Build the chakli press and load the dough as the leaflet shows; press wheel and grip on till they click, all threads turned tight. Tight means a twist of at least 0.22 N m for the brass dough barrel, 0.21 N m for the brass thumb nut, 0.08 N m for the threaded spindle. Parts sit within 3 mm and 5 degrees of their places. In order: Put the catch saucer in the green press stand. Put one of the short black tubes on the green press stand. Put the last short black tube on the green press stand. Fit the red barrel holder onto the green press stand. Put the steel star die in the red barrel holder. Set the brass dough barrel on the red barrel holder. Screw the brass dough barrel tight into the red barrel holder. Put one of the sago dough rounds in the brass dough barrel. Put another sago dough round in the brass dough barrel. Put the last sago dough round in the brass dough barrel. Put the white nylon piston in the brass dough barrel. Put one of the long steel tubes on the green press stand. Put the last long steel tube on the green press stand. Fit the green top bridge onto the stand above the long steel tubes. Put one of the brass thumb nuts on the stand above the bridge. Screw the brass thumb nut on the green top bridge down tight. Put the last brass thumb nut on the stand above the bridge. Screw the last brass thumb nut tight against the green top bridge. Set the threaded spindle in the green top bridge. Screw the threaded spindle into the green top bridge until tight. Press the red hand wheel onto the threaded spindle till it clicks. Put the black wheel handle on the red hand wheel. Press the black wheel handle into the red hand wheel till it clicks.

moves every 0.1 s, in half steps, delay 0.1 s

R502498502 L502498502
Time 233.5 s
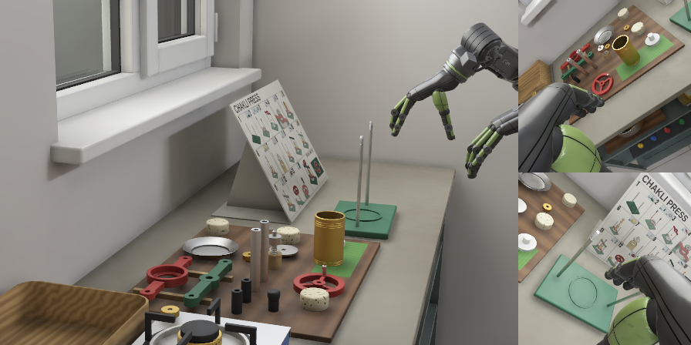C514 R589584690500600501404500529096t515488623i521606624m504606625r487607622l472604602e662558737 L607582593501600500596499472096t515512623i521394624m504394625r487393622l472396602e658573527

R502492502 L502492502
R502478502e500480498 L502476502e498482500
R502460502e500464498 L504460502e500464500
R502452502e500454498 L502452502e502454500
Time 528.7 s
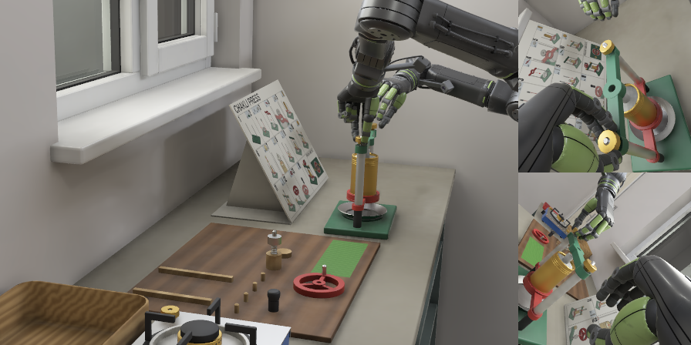C514 R576590753455580460463443426030t515525624i521569625m504570625r488570622l472572609e668578758 L557588685498600499505499400020t515474624i524439625m506439625r490459557l479459552e553514589

L500498498500566498500r499498499l500499499e480586500
L500498498498576500500e481588516
L500498498500582500500e483586536
L500498498498594498500e485572558
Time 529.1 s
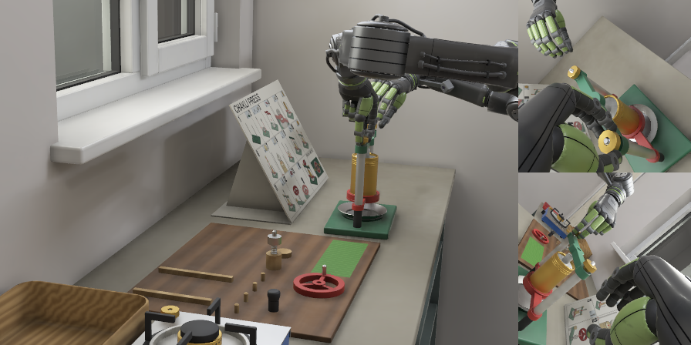C514 R576590752455580460463443426030t515525624i521569625m504570625r488570622l472572609e668578758 L557588685497600500454499411020t515473624i524439625m506439625r490457556l478458551e549530589

L501498496498608498500
L502498498500586498500
L502498498500540498500
hold
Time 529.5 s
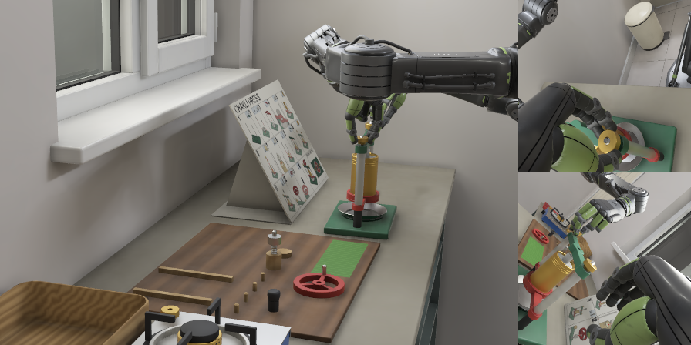C514 R576590753456580460463443426030t515525624i521569625m504570625r488570622l472572609e668578758 L557588684498600502410499456020t515473624i524439626m506438625r490457556l478458551e547541602

hold
Lt499487497
Lt499494499i499504499m500503499
L500498500500490498500t501500500i500499500m500499500
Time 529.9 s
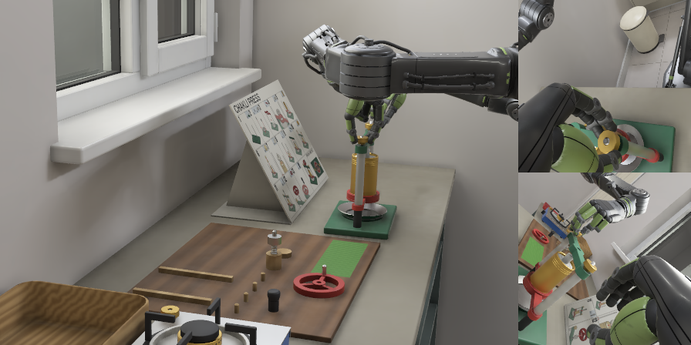C514 R576590752456580460463443426030t515525624i521569625m504570625r488570622l472572609e668578758 L557588684499600502410499457020t515473624i524439625m506438625r490457556l478458551e547541603

L500498500500454500500t500502500i500497500m500498500e501492463
L500498500500416500500t500503500i500496500m500496500
L500498498500404500500
L500498498502406500500t500500499e510472441
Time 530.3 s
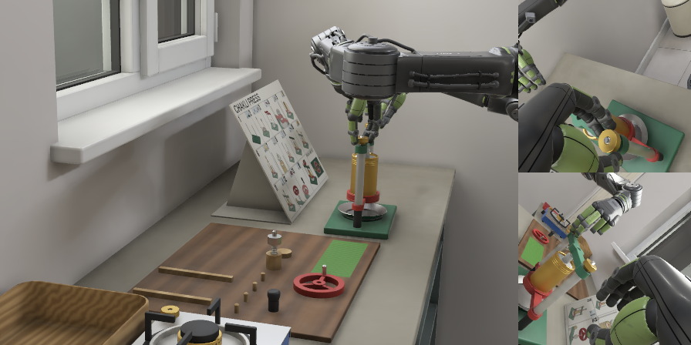C514 R576590752456580460464443426030t515525624i521569625m504570625r488570622l472572609e668578758 L557588684498600500435499424026t515476624i524435626m506435625r490457556l478458551e547540596

L500496500502412500500t500499500
L502496502502420498500e509464472
L502498502502424498500
L500498500502424500500t500499500i500497500m500498500r500501502l500501501e501492496
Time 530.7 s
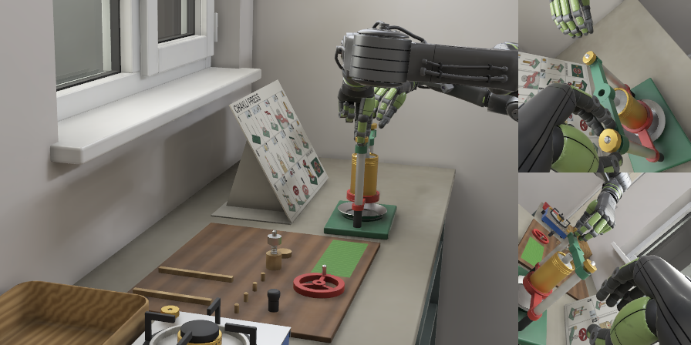C514 R576590752456580460463443426030t515525624i521569625m504570625r488570622l472572609e668579758 L556588684499600499499499400027t515476624i524434626m506434625r490457556l478458551e550532585

L500496498502422500500e496510513
L500498498500418500500i500498500r500502506l501502505
L500498500500410500500r500501504l501501504
L500498500502402500500m501500500l501501506
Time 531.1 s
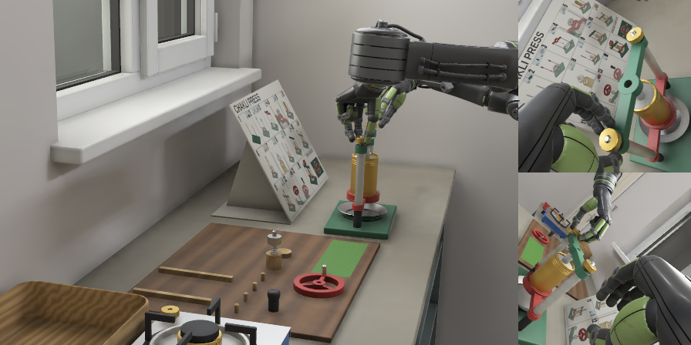C514 R576590752456580460463443426030t515525624i521569625m504570625r488570622l472572609e668578758 L556588684500600499557499418028t515475624i524432626m506432625r490459561l478460555e548532591

L500496500502396500500r500500502e491486586
L500498498500394498500r500500502l500500504
L500498498500394498500r500500502l500500502e503492604
L502498498500394500500t501499500r500500502e513470604
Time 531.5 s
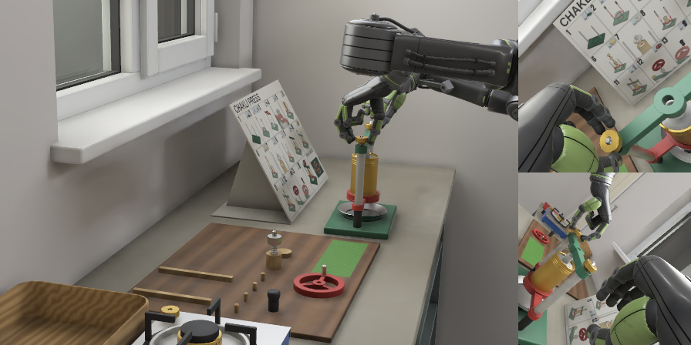C514 R576590752456580460463443426030t515525624i521569625m504570625r488570622l472572609e668578758 L556588684501600500596499471029t514476624i524432626m507432625r490459563l478461559e547531604

L504498497498394500500t501498500r500500502e526434601
L504496497498394498500t501498500e539416594
L501496496498394498500t501498500r500501501e548418584
L501496496500402498500e546434568
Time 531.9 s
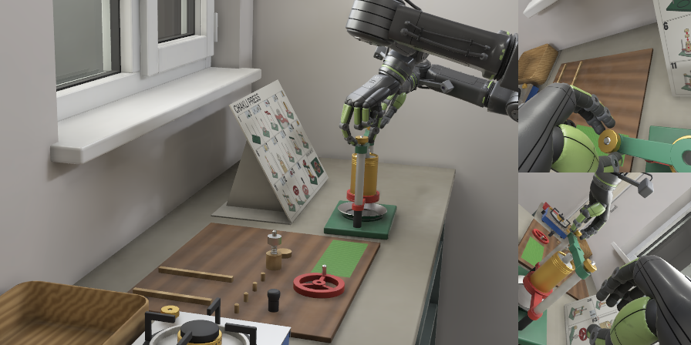C514 R576590753456580460463443426030t515525624i521569625m504570625r488570622l472572609e668578758 L556588684501600500583499555029t515475624i524432626m507432625r490459565l478461559e555515629

L502496498500440500500
Lt501498500
Lt500499500
hold
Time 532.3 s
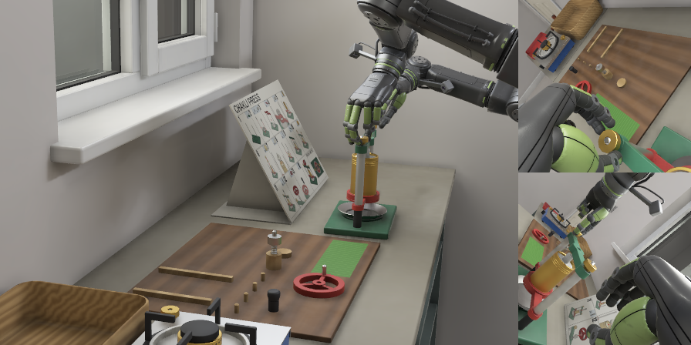C514 R576590753455580460463443426030t515525624i521569625m504570625r488570622l472572609e668578758 L556588684501600500566499575027t515474624i524432626m507432625r490460565l478461559e558511634

hold
Li500502500m500502500r500500501
L499498496i500506500m500505500
L499498496500502500500i500506500m500505500
Lt500499500i500507500m500506500
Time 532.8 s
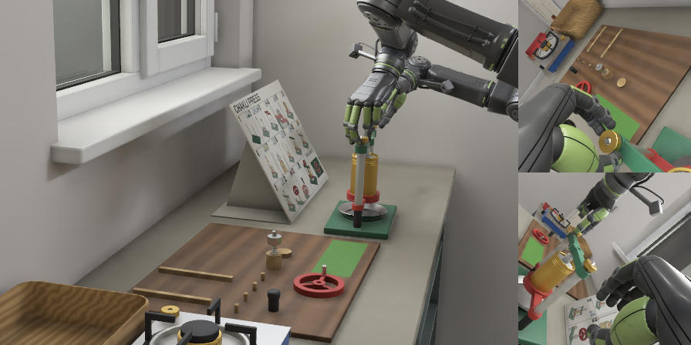C514 R576590753455580460464443426030t515525624i521569625m504570625r488570622l472572609e668578758 L556588684501600500566499575025t515475625i524435626m507435626r490460566l478461559e558511634

L501498496502510500500i500507500m500506500
L500498498500546500500t500498499i499502499m500501499e498486480
L500498500500584500500t500491498i499503498m499502498r500500499
L502498500500600500500t500485497i499505498m499504498r500500497l501500497e489482443
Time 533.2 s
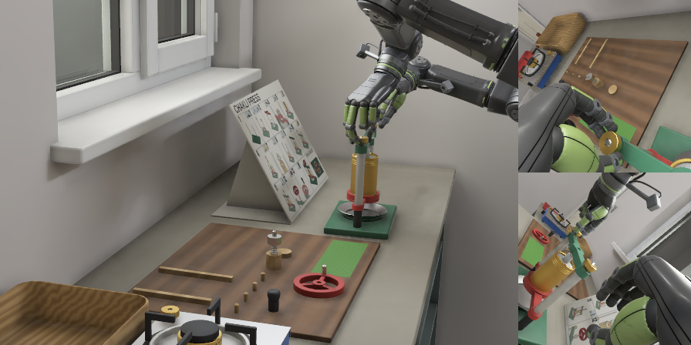C514 R576590753456580460463443426030t515525624i521569625m504570625r488570622l472572609e668578758 L556588684501600500582499557022t516475625i524439626m507438626r490460566l478461559e558510632

L502498500500604502500t500483496i499507498m500506498
L500498500500604502500t499485496m500507497r500500497
L500498498500606502500i498508497m500508497r500500497l501500498e483504407
L500498498500604500500l501499498
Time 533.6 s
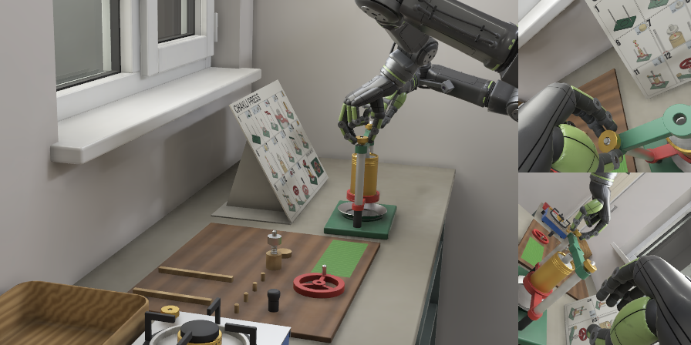C514 R576590753455580460464443426030t515525624i521569625m504570625r488570622l472572609e668578758 L556588684501600499599499483019t517473624i524439626m506438625r490460563l479461557e555508617

L500498500500604500500r500500497l500500498
L500498498500600502500r500500497l500500498e496522411
L502498498500596502500e504506430
L502498498500584500500t498485496r500499497l500499498e507498456
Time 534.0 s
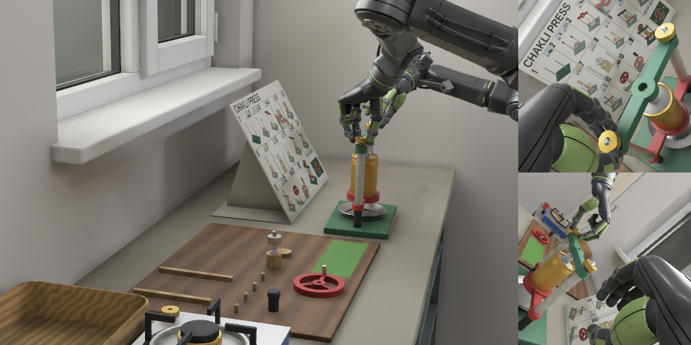C514 R576590752456580460463443426030t515525624i521569625m504570625r488570622l472572609e668578758 L557588685499600498552499415019t517473624i524439625m506438625r490460559l479460554e553511594

L500498498500570500500
L500498498500562500500
L500498498502558500500t497486496i499508498r500499499l500499499e488546480
L500498498502560500500e480576482
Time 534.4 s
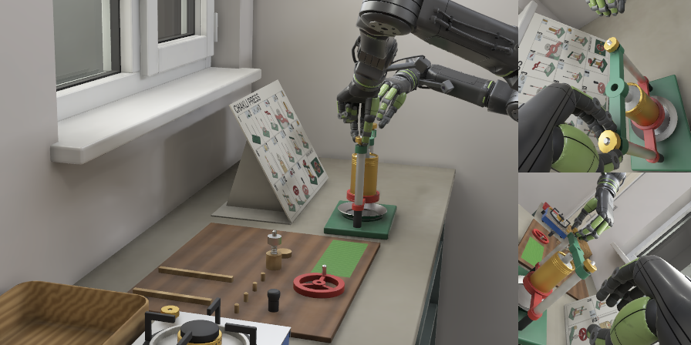C514 R576590753455580460463443426030t515525624i521569625m504570625r488570622l472572609e668578758 L557588685498600499511499401019t516473624i524439625m506438626r490459557l478459552e554511590

L500498498500562498500e480582490
L500498498500566498500r499498499e481582508
L500498498498578500500e482580524
L499500496498592500500
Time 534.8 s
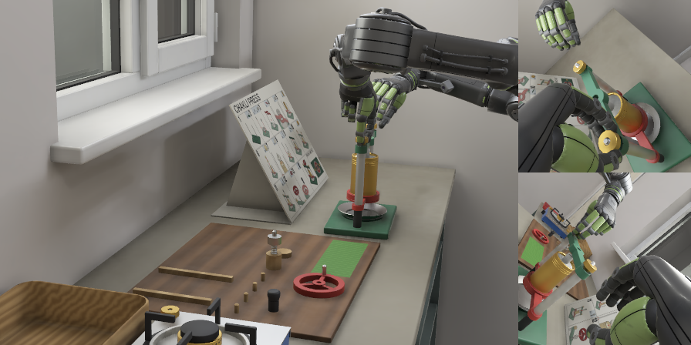C514 R576590752456580460463443426030t515525624i521569625m504570625r488570622l472572609e668578758 L557588685498600500463500407019t516473624i524439626m506438626r490458556l478459551e550527588

L501500496498600498500
L501498496500600498500
L502498498500566498500
L502498498500526498500
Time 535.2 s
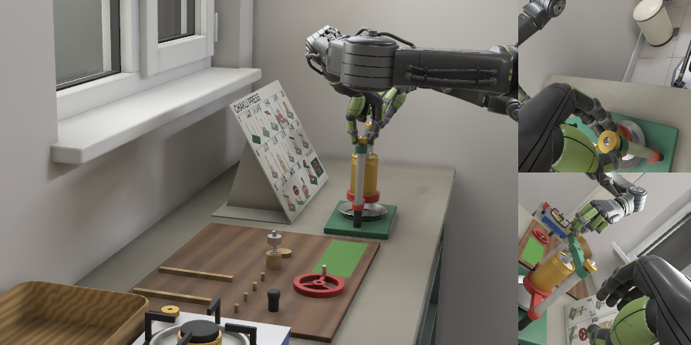C514 R576590753456580460463443426030t515525624i521569625m504570625r488570622l472572609e668578758 L557588684498600502412499453019t515473624i524439626m506438626r490457556l478458551e547537600

L502498498
hold
Lt499489497i499506498m500507497
L500498500498498500500t500496499i500502499m500503499
L500498500498492500500t500501500i500499500m500499500
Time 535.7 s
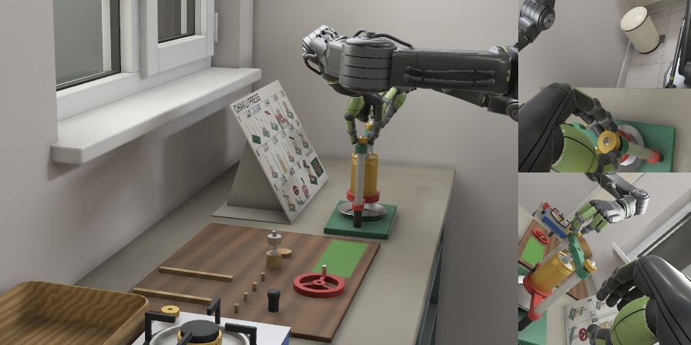C514 R576590752456580460463443426030t515525624i521569625m504570625r488570622l472572609e668578758 L557588684499600502410500457019t515473624i524440626m506437626r490457556l478458551e547538603

L500498498500458500500t500503500i500497500m500497500
L500500498500420500500t500504500i500496500m500496500e505484436
L500498498502404500500t500503500
L500496500502406500500t500499500e511466445
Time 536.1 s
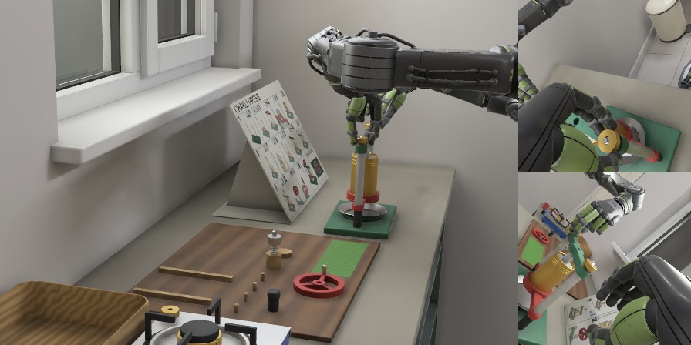C514 R576590753456580460463443426030t515525624i521569625m504570625r488570622l472572609e668578758 L557588684499600500427499432026t515476624i525436626m506435626r490457556l478458551e547536596

L502496500502412500500
L502496502502422500500i499497500m500498500r500500501l500500501
L500498502502426498500e507466486
L500498500502426498500i499497500r500501502
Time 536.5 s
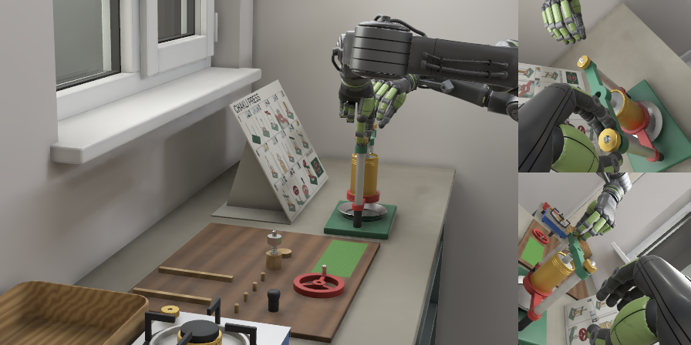C514 R576590752456580460463443426030t515525624i521569625m504570625r488570622l472572609e668578758 L557588684498600500483499401027t515475624i525434626m506432626r490457556l478458552e550530586

L500498498500426500500i500499500l500500502e503470514
L500498498500426500500r500500502
L500496500502420500500m500501500r500500502l501503503
L500496500502410500500l501502504
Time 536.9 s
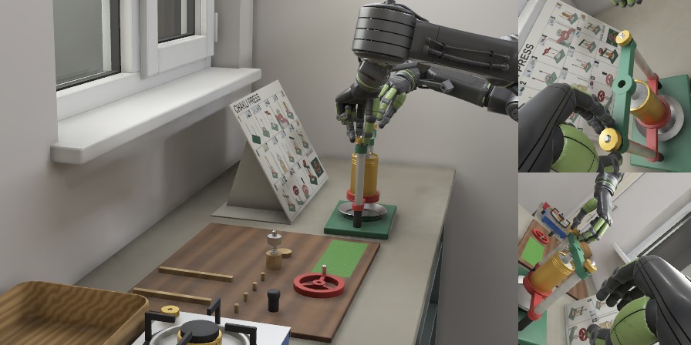C514 R576590752456580460463443426030t515525624i521569625m504570625r488570622l472572609e668578758 L556588684499600499537499407029t515475624i524431626m506431626r490458558l478459554e550523588

L500498500500402500500r501503504l500500503e494480583
L500498500500396498500r500502504l500499503
L502498500502394500500l501500502e502484602
L502498498500394500500t501498500r500500502l501501502
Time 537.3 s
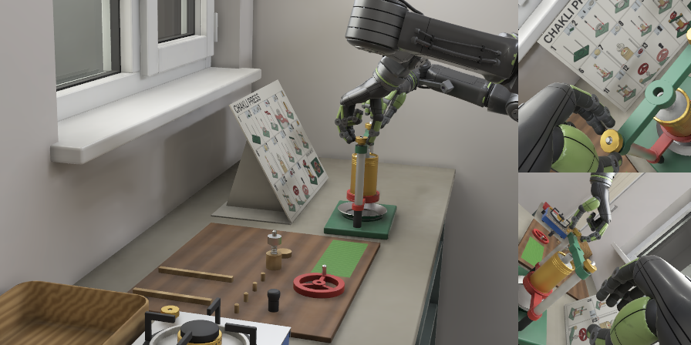C514 R576590752456580460463443426030t515525624i521569625m504570625r488570622l472572609e668578758 L556588684501600499588499453029t514476624i524431626m506432626r490460563l478460557e549521603

L502498498500394498500t501498500r500500502e514498597
L504500497500394498500e523484591
L503498495500394498500t502497500e535460585
L503496495500394498500e540454576
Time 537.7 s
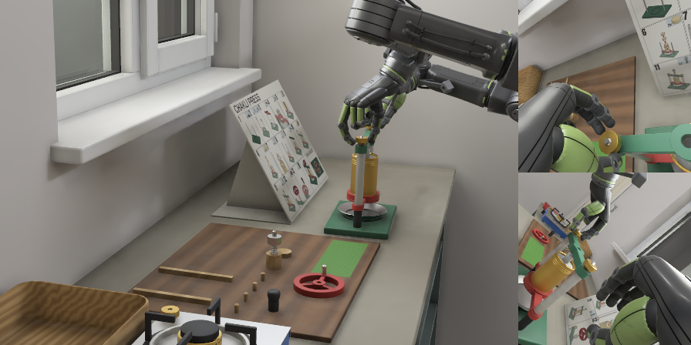C514 R576590753456580460463443426030t515525624i521569625m504570625r488570622l472572609e668578758 L556588684501600500596499529030t514476625i524431626m506432626r490460565l479461559e552518623

L504496497500420498500e531470553
L502498498500462498500t502497500
hold
hold
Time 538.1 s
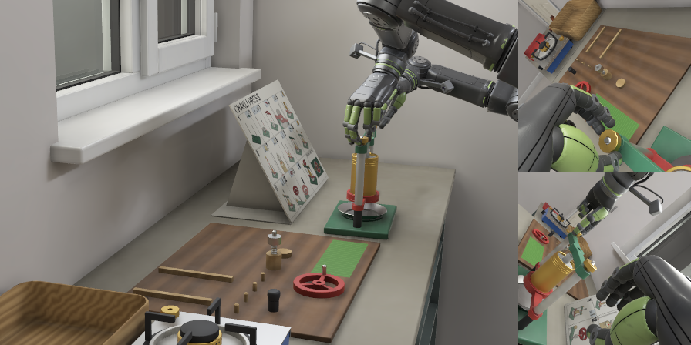C514 R576590753455580460464443427030t515525624i521569625m504570625r488570622l472572609e668578758 L556588684501600500566499575028t515475625i524431626m506432626r490460565l479461559e558512634

Lt501496499i500502500m500502500r500499501
Lt500497499i500506499m500506499
L500498498500502500500i500506500
Lt500498500i500505500m500506500
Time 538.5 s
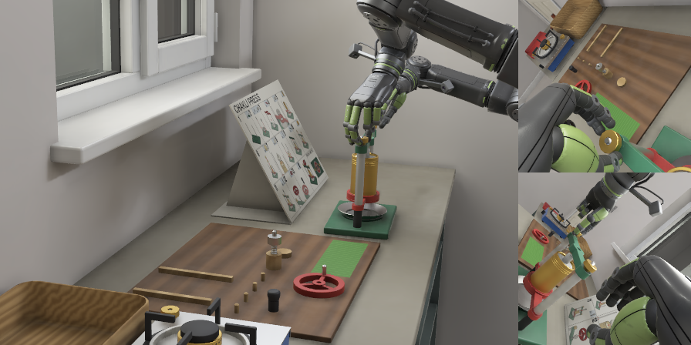C514 R576590753455580460463443427030t515525624i521569625m504570625r488570622l472572609e668578758 L556588684501600500566499575024t515475625i524435625m506436625r490460566l479461559e558512634

L499498496500510500500t500499500i500504500m500505500
L499498496500546500500i500506500m500499500
L500498498500584502500t500496499i499501499m500501499e492482461
L500498500500600502500t500490498i499503499m500503499r500500499l500500499
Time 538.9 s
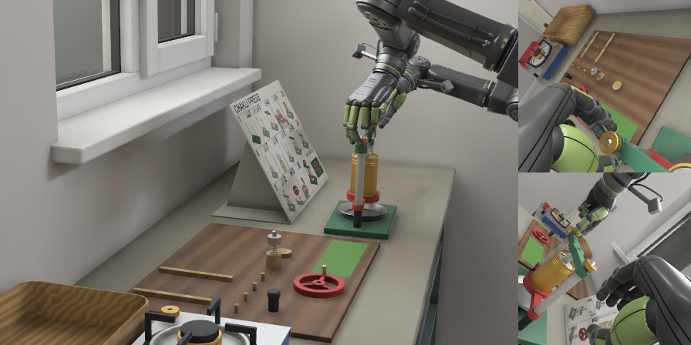C514 R576590753455580460464443426030t515525624i521569625m504570625r488570622l472572609e668578758 L556588684502600500576499564022t515476625i524439626m506439626r490460566l479461559e558511632

L502498500500604500500t501485497i499505498m500506498r500500497l500500497e486488431
L500498500500604500500t501483496i499508498m500507498l501500497
L500498500500604502500t500486497i499507498r500500497e483506407
L502498500500604502500t500485496i498508497m499507497r500500497l501499498
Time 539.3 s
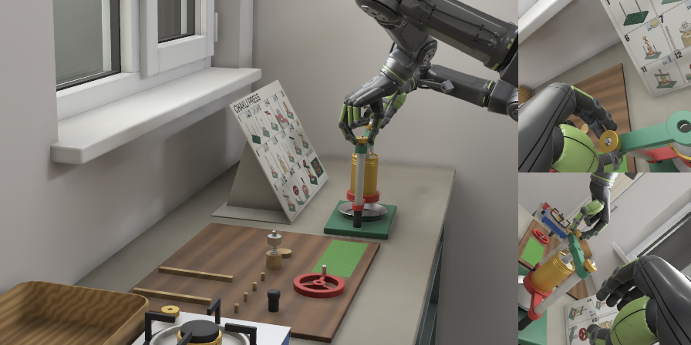C514 R576590753455580460464443426030t515525624i521569625m504570625r488570622l472572609e668578758 L556588684501600499600499493020t516474625i524438626m507439625r490460564l479461557e555508617

L502500500498604502500t500487497i498506498m499506498l501499498e490518402
L502500500498602500500t500485496i498507498m499507497r500500497l500500498
L502498498500596500500i499508498r500500497l500500498e504508430
L502500498500584500500l500500498
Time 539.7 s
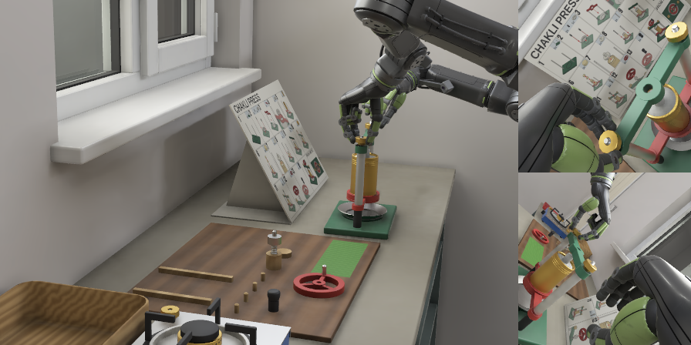C514 R576590752456580460463443426030t515525624i521569625m504570625r488570622l472572609e668578758 L556588685500600498567499425020t516473625i523438626m506440625r490460561l479460555e553512597

L502500498500570500500i499509497r500499497l500499498
L502500498500564500500
L502500498500562500500e489542484
L502498498500562500500t498486496r500499499l500499499e481570487
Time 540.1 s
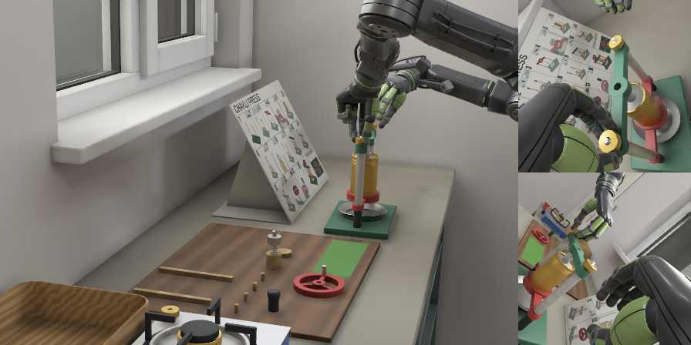C514 R576590753455580460463443426030t515525624i521569625m504570625r488570622l472572609e668578758 L557588685498600500516500401019t516473624i524438626m506440625r490459557l479459552e553513589

L502500498500562498500e480580494
L502500498498566500500e482580510
L502500498498580500500r499499499e482584530
L501500496498594500500
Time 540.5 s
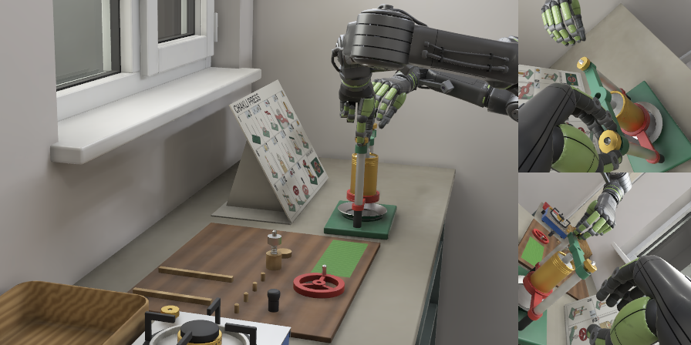C514 R576590752456580460463443426030t515525624i521569625m504570625r488570622l472572609e668578758 L557588685498600500470500405019t515473624i524438626m506439625r490458557l478458551e550528588

L501500496498604500500
L501500496498598500500
L502500498500564498500
hold
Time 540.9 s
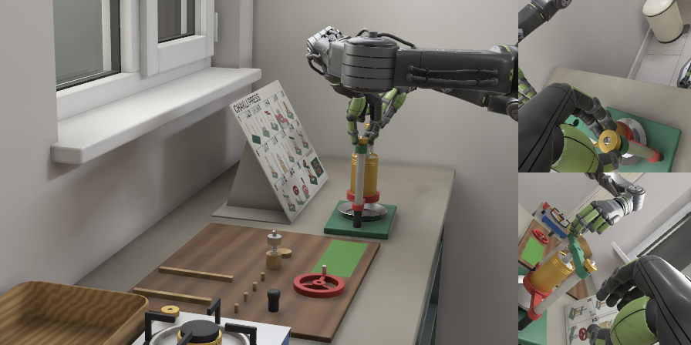C514 R576590753455580460463443426030t515525624i521569625m504570625r488570622l472572609e668578758 L557588684498600501415499448019t515472624i524438626m506439625r490458556l478458551e547538600

L502498498
hold
Lt499490497i499506498m500506497
Lt500497499i500502499m500502499
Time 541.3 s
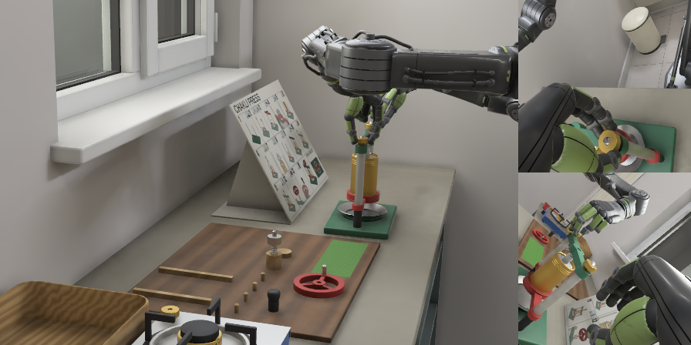C514 R576590752456580460464443426030t515525624i521569625m504570625r488570622l472572609e668578758 L557588684500600502410500457019t515473624i524438625m506439625r490458556l478458551e547539603

L502498498498492502500t500501500i500499500m500499500
L500498498500454502500t500503500i500497500m500497500e502490461
L500500498500416500500t500503500i500496500m500496500
L500498498502404498500t500503500e509480433
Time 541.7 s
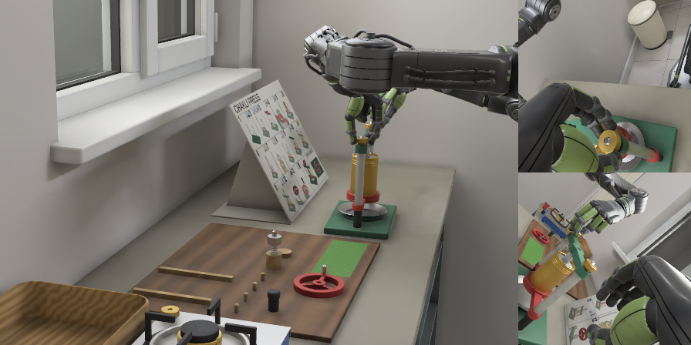C514 R576590753456580460463443427030t515525624i521569625m504570625r488570622l472572609e668578758 L557588685498600501417499444023t514475624i525436626m506437625r490458556l478458551e547538600

L500496500502406500500t501500500e511466445
L502496500502414500500t500499500e512458459
L502496502502422500500
L502498500502426498500t500499500i500498500m500498500r500501502l500501501
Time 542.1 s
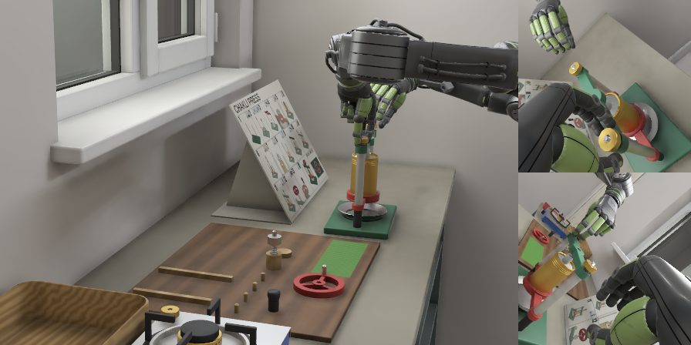C514 R576590752456580460463443426030t515525624i521569625m504570625r488570622l472572609e668578758 L556588684498600500471499404027t515476624i525433625m506434625r490458556l478458551e549531587

L502498500500428498500t500499500i499498500r501503503l500500503
L500498498500428500500i499499500r500502506l500501503e498500511
L498498500502426500500m501499500r500501504l501502506
L500498500502418500500r500500503
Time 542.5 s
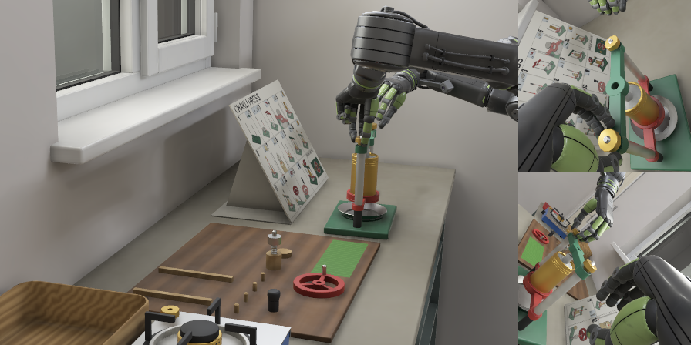C514 R576590752456580460463443426030t515525624i521569625m504570625r488570622l472572609e668578758 L556588684499600499524499403028t515475624i524432625m506432625r490460559l478459554e550527586

L500496500500408500500r500500502l500500503
L500498500500402500500r500500502l500500502
L502498500502398500500r500500502e495488595
L502498498502394500500t501499500r500500502
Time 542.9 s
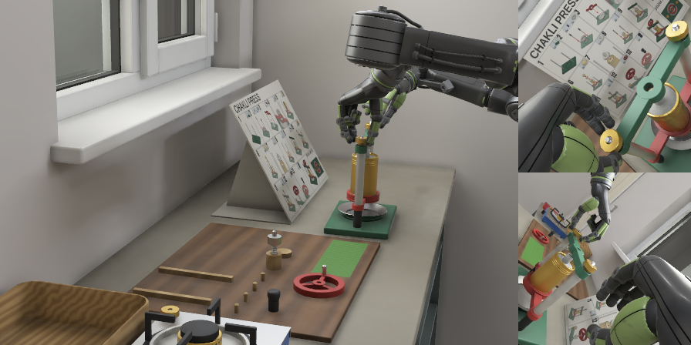C514 R576590752456580460463443426030t515525624i521569625m504570625r488570622l472572609e668578758 L556588684500600499584499446029t514476624i524432625m507432625r490460564l478460559e548526603

L502498498500392498500r500500502e509488606
L504500497498394498500e518470600
L504498497498394498500t501498500e534442597
L501496496500394498500e542434585
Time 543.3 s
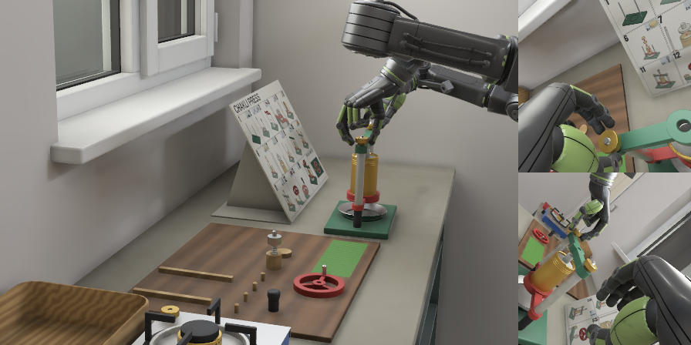C514 R576590752456580460463443426030t515525624i521569625m504570625r488570622l472572609e668578758 L556588684501600500599499512029t514476624i524432625m507432625r490460566l478461559e550523619

L501496496500396498500e541448573
L501496496500426500500e528472549
L502498498500468500500
hold
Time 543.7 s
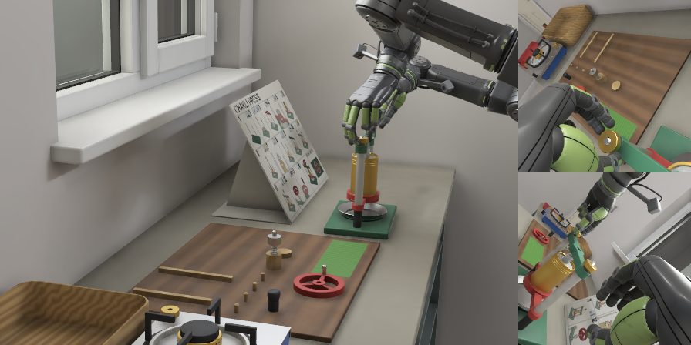C514 R576590753455580460464443426030t515525624i521569625m504570625r488570622l472572609e668578758 L556588684501600500567499574028t515475624i524432625m507432625r490460566l478461559e558512634

hold
Lt501498500
hold
Lt500499500i500505500m500505500
L499498496
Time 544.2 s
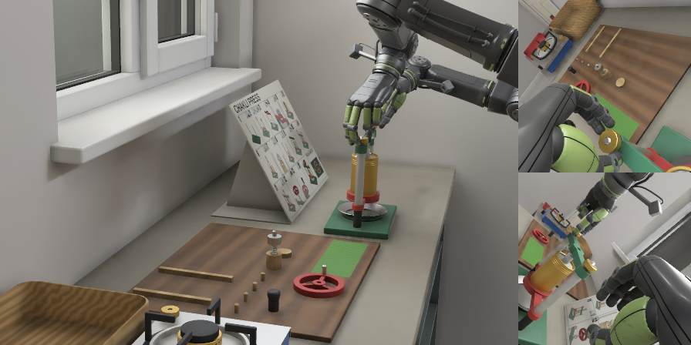C514 R576590753455580460464443426030t515525624i521569625m504570625r488570622l472572609e668578758 L556588684501600500567499575028t515475625i524432625m507432625r490460566l478461559e558512634

L499498496500502500500i500505500m500505500
Li500505500m500505500
L500498498500516500500i500505500m500505500
L500498498500560500500m500501500
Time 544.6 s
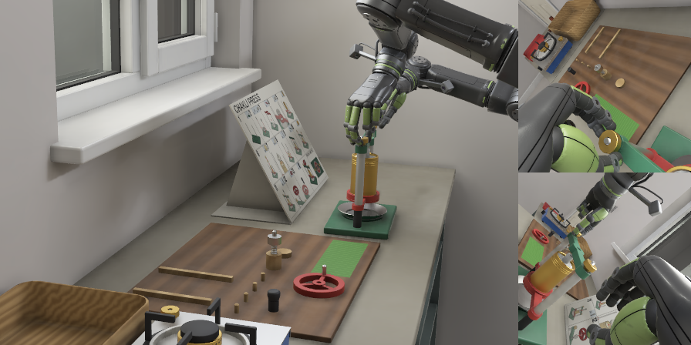C514 R576590753455580460463443426030t515525624i521569625m504570625r488570622l472572609e668578758 L556588684501600500568499573023t515476625i524438626m507438626r490460566l478461559e558512633

L500498500500600500500t500492499i500502499m500502499e490480449
L500498500500616502500t501486497i499504498m500504498r500499498l501500498
L500498500500616502500t501482495i499506497m499507496r500500497
L500498500500616502500m499507497l501500497e482502402
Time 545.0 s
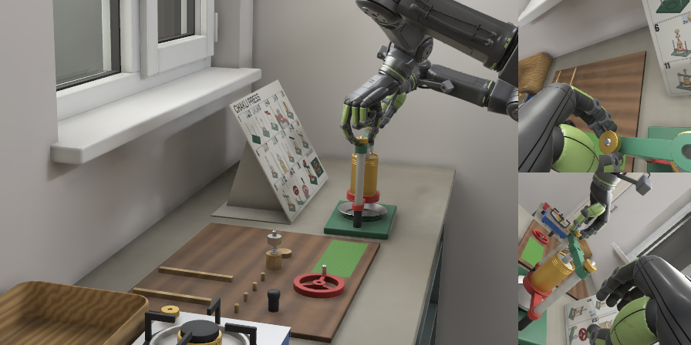C514 R576590753455580460464443426030t515525624i521569625m504570625r488570622l472572609e668578758 L556588684501600499598499520021t515475625i524439626m507439626r490460565l479461559e556509623

L500498500500616502500t500483496i499508498m499508497r500500497
L500498500500612502500r500500497l501500498e491518394
L500498500500606502500r500500497l500500498
L502498498500590500500e503512432
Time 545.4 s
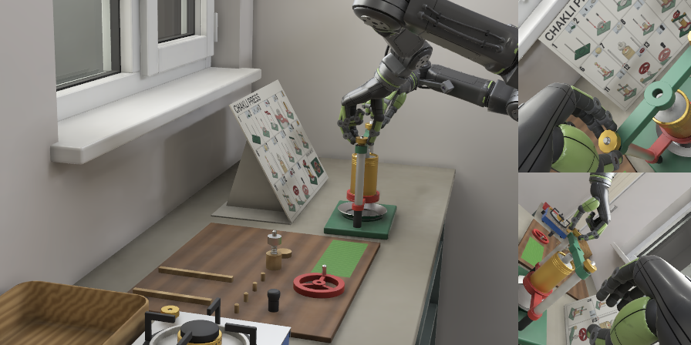C514 R576590752455580460463443426030t515525624i521569625m504570625r488570622l472572609e668578758 L556588684500600499579499439020t516474625i524439625m506440625r490460562l479461556e553511602

L502500498500574500500r500499497l500500498e508496458
L502500498498568500500
L502498498498564500500i498509497r500499498l500499498
L500500500500562500500e490534480
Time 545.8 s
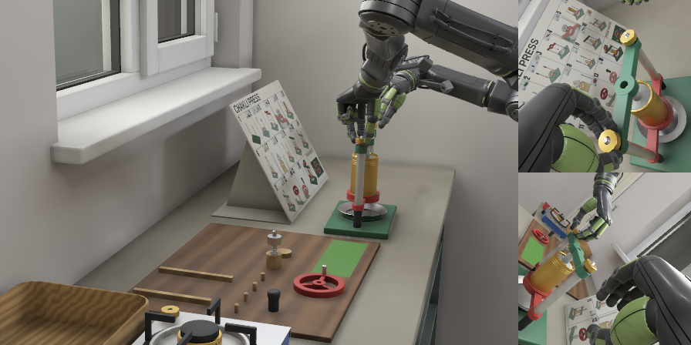C514 R576590752456580460463443426030t515525624i521569625m504570625r488570622l472572609e668578758 L557588684499600499530499405019t516473625i524438626m506439626r490459558l479461553e554511591

L500500500502560500500t499484496r499499498e481568486
L502498498500560500500e480580490
L502500498500568500500r500499499l500499499e480586504
L502500498498580500500e482586520
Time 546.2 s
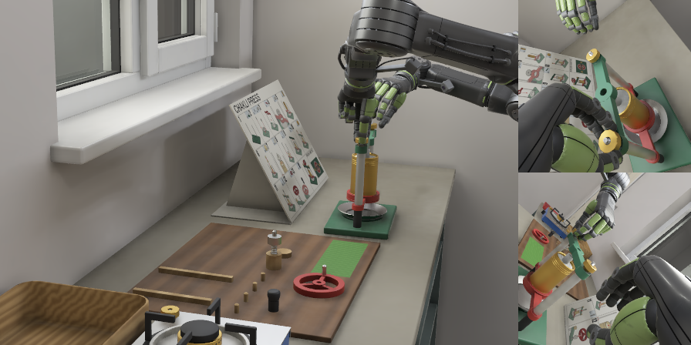C514 R576590752455580460463443426030t515525624i521569625m504570625r488570622l472572609e668578758 L557588685499600500485500401019t515473625i524439626m506439626r490459557l478460552e551522587

L502500498498588500500r500498499l500499499e484586540
L501500496498598500500
L503500495500606500500
L504500497500574500500
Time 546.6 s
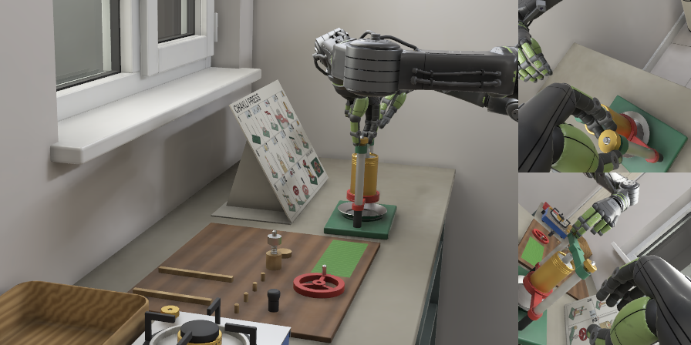C514 R576590752456580460463443426030t515525624i521569625m504570625r488570622l472572609e668578758 L557588684499600500429499430019t515473625i524438626m506439626r490457556l478458551e547539595

L502500498500530500500
hold
hold
L502498498500498502500t500487497i499507498m500506498
